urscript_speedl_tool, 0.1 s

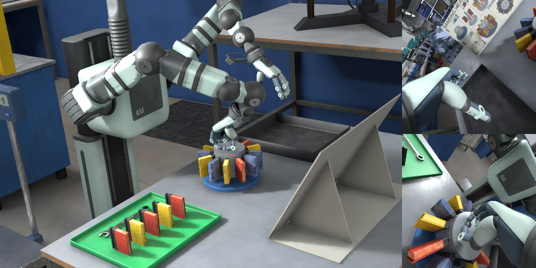R 6 682 1569, 1 100 0, -84 1 54, 6, tips 15 25 91, 15 51 91, 6 38 56, -8 35 49. L 165 601 1797, 1 100 1, -77 0 64, 81, tips 13 10 103, 18 -89 104, 3 -89 105, -11 -90 102. Base. Camera 784, -3 37 93, 100 9 0

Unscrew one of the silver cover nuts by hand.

speedl(in_tool([0.000, -0.006, 0.000, 0.00, -0.01, 2.02]), a=5) # right
rq_move(210) # right
set_thumb([-0.003, -0.010, 0.000]) # right
set_index([-0.001, 0.021, 0.000]) # right
set_middle([0.000, -0.005, 0.019]) # right
set_ring([0.000, -0.005, 0.020]) # right
speedl(in_tool([0.000, 0.000, 0.000, 0.00, 0.00, 0.00]), a=5) # left
rq_move(0) # left
set_thumb([0.000, 0.000, 0.000]) # left
set_index([0.000, 0.000, 0.000]) # left
set_middle([0.000, 0.000, 0.000]) # left
set_ring([0.000, 0.000, 0.000]) # left
set_base([0.000, 0.000, 0.00])
